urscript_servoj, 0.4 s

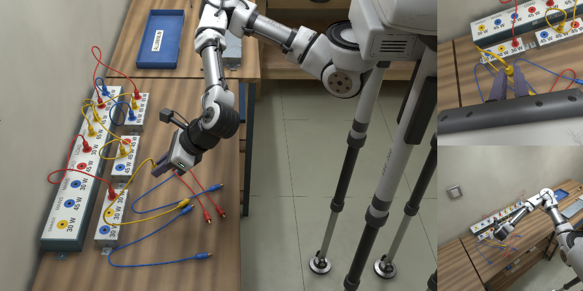R joints 27 107 -94 128 60 -89 108, 696 214 1002, 67 -6 -74, -8 -100 0, 14. Torso joints 662. Base. Camera 516 976 1804, 3 -73 -69, -100 -4 -1
servoj([0.4760, 1.8641, -1.6422, 2.2281, 1.0462, -1.5516, 1.8917])
rq_move(224)
set_torso([0.662])
set_base([0.000, 0.000, 0.0000])

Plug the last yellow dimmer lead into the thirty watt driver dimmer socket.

servoj([0.3699, 1.7536, -1.8021, 1.8982, 0.9135, -1.3979, 1.7809])
rq_move(254)
